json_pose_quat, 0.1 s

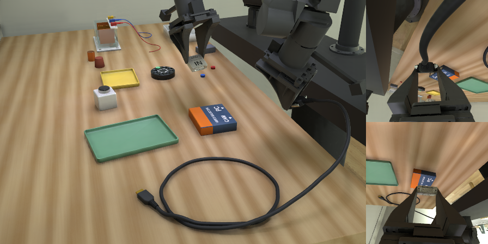R 383 -33 887, -10 44 -89, -99 -11 6, 39. L 253 200 852, 7 -47 -88, 84 51 -20, 39. Camera 723 853 1230, -29 -83 -48, -94 34 -2
{"right": {"position": [0.383, -0.033, 0.887], "rotation": [0.133, -0.720, 0.653, 0.191], "gripper": 0.039}, "left": {"position": [0.253, 0.200, 0.852], "rotation": [0.145, 0.456, 0.856, -0.196], "gripper": 0.039}}

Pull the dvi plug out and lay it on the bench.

{"right": {"gripper": 0.029}, "left": {"position": [0.253, 0.194, 0.844], "rotation": [0.160, 0.479, 0.838, -0.207], "gripper": 0.029}}
